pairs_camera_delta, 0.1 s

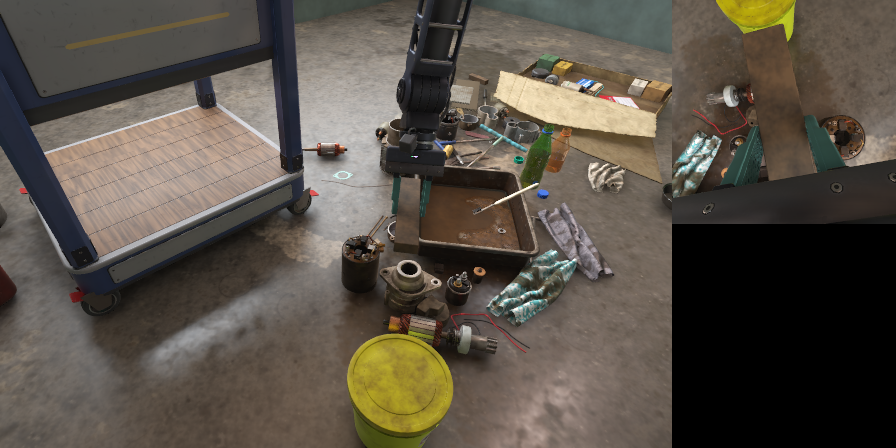R 145 -30 849, -8 97 25, -99 -11 12, 43. Camera 809, 0 -75 -66

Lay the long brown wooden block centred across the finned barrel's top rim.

position x=+9 y=-44 z=+53 rotation rx=+0.5 ry=-8.3 rz=-7.3 grip=-10
